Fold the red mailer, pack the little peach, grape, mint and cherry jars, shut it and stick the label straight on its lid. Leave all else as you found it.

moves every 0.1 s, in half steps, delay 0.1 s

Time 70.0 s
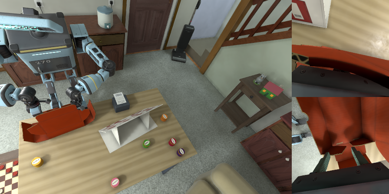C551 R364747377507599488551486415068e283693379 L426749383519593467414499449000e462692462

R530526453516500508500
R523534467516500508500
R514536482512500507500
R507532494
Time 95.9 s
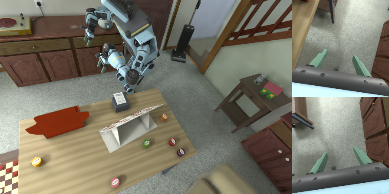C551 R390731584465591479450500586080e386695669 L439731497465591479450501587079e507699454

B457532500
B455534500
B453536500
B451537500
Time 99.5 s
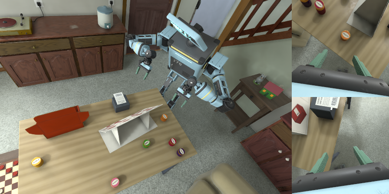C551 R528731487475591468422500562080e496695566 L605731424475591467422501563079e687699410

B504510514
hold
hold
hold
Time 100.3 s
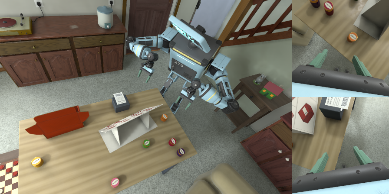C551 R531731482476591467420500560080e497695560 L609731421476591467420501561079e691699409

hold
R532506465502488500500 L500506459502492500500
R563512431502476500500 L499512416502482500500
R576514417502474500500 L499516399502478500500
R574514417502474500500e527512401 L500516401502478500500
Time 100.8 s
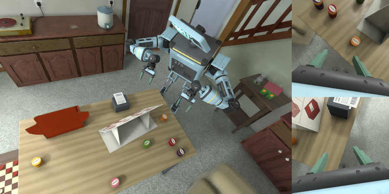C551 R538732475479592466415500553080e498697550 L609732412478591466417501555079e693699409

R575514421502472500500e531506403 L498514403502480500500
R575514421502472500500e539508408 L498514403502480500500
R575514421503474497500e543508415 L498514403502480500500
R575514419501472498500 L498512402502478500500
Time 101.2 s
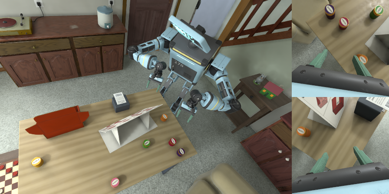C551 R554735458486593465406499535080e506700529 L610735391484592465409500541079e694699409

R573516420502472500500 L498514403502478500500
R570518418502474500500 L499516405502480500500
R561522415502478500500 L495520406502482500500
R550526411502480500500 L495526406500484498500e458496496
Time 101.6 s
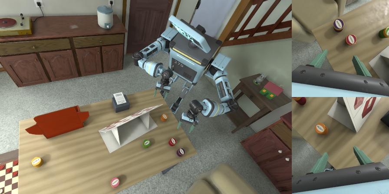C551 R571739441494594465401499515080e518701511 L610738370490593466403500526079e689699408

R536534406500484498500 L492534409500486498500
R525540403500486498500e560500450 L490538412500486500500
R518542407500488500500 L489540416500488500500
R513536412500492500500 L491540422500490500500
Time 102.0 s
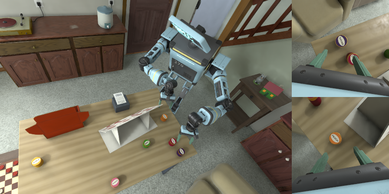C551 R581746420499594466400500502080e532702499 L609745349495594466401500514079e678699408

R508526442500494498500 L494526450500494500500
R501510479 L495508481
R498500499498500500500
L499498502498500500500
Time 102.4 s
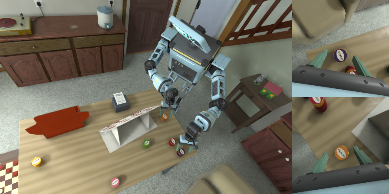C551 R583751408501594466400500497080e542702493 L608751338497594466400500510079e667699408

hold
L500502500
hold
hold
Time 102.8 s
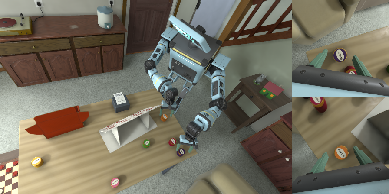C551 R583751408501594466400500497080e542702493 L608751338497594466400500509079e668699408

hold
R498498500 L498498500
hold
hold
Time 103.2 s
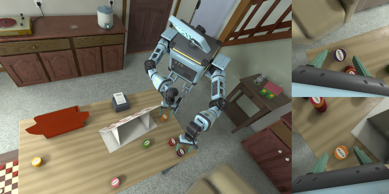C551 R583751408501594466400500497080e542702493 L608751338497594466400500510079e667699408

hold
R501526498 L500526498
R501554498 L499554496
R500566498 L499566494
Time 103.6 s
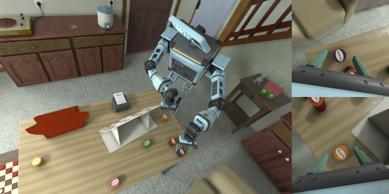C551 R583757408501594466400500497080e543705493 L608756338497594466400500509079e666702409

R499558496 L498558492
R500536500 L499534496
R500512500
L500500500
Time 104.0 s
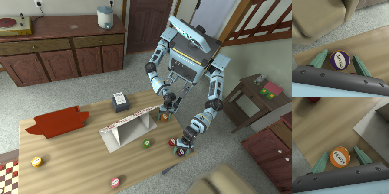C551 R583765407501594466400500497080e545709494 L607764337497594466400500509079e663705411

hold
R500500500500500500463 L500500500500500500463
hold
hold
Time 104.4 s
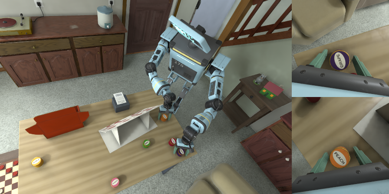C551 R583765407501594466400500497063e545709494 L607764337497594466400500509065e663705411

hold
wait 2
R500498500
R500494500500500500490 L500496500
R502484501 L500484500
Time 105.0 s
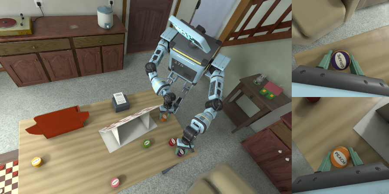C551 R583765407501594466400500497051e545709494 L607764337497594466400500509051e663705411

R507448513e482474501 L500442498
R509412527e466458504 L499402502
R504402549500504500500e454460514 L501388522500502500500e537454483
R501418568500506500500e446474524 L504404549e549466483
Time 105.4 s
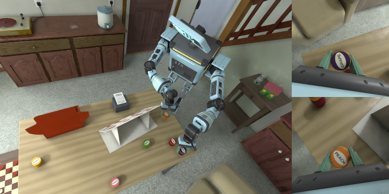C551 R584751411501594466400500497051e538702495 L607749338496594466400500510051e668698408

R491436581500508500500e442484533 L506436573502506500500
R485454588502508500500e444490539 L507466595502508500500
R474462593502510500500e440492548 L509480609500508500500
R462466594500512500500e438494557 L508484613500508500500
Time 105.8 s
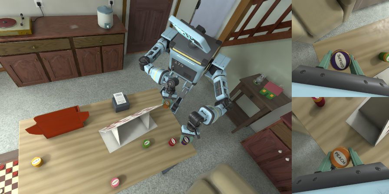C551 R581739429499594466400500503051e525699503 L608737355495594466401500514051e682696407

R443474593500512500500e435494568 L509486617502510500500
R429482586502512500500 L509486619502510500500
R423486581502512500500 L509488619502510500500
R421486580502512500500 L507488620502510500500
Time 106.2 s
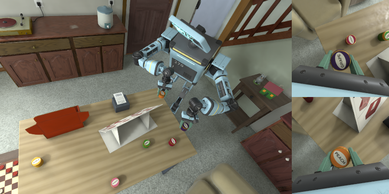C551 R568734448496594466401500512051e511698519 L610733380493594466402500521051e690698408

R419488578502512500500 L507486618502510500500
R417488579500512500500e451486601 L509486617502508500500e498494499
R419488578500512500500e458482605 L509486617502508500500e490474492
R424486575500512500500e468482603 L508486615502510500500e483456490
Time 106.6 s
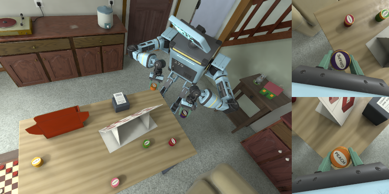C551 R552731463494594466402500520051e502697535 L611730403490594466404500528051e690698408

R451492551502508501500 L505490579e485462491
R480496519
L501502504
hold
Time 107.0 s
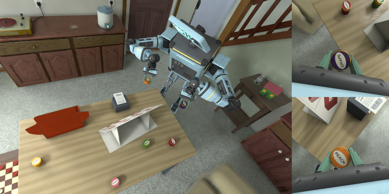C551 R541729474491594467403500525051e498694550 L612728419489594467405500532051e687691406

R500500500
hold
hold
R500500500
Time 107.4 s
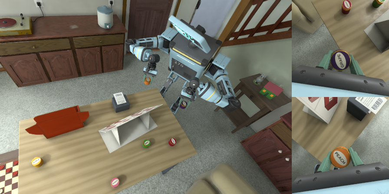C551 R541729473491594467403500525051e498694550 L612729419489594467405500532051e687691406

hold
hold
B500499498
B498497491
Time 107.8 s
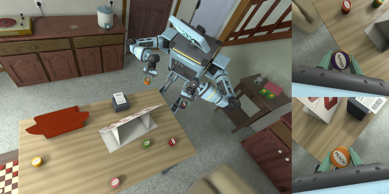C551 R541729474491594467403500525051e498694550 L612729419489594467405500532051e687691406

B495494480
B492490467
B490487456
B488484445
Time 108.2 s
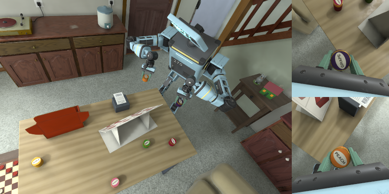C551 R535729485489594468405500532051e498694561 L602729425487594468408500539051e679691407

B486481438
B484479432
B483478427
B482478423
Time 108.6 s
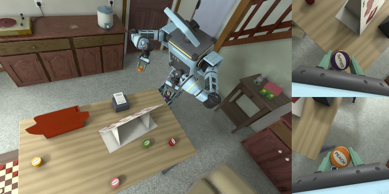C551 R523730521482594471415500553051e504694607 L575729448480594472419500558051e643691414

B483478424
B483478425
L500500500 B484480429
B485481435
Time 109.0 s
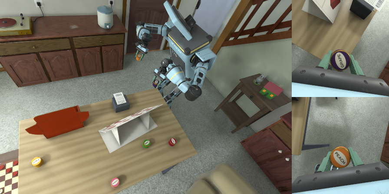C551 R519730556476594475427500569051e516694639 L555729474475594476432500574051e618691424

B486483442
B489485451
B491488461
B494492472
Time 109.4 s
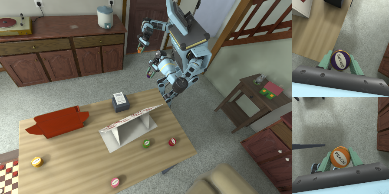C551 R522729587472594480441500581051e537694673 L542729500471594481447500585051e593691442

B497496484
B500498494
R500500498 B506498500
B514497501
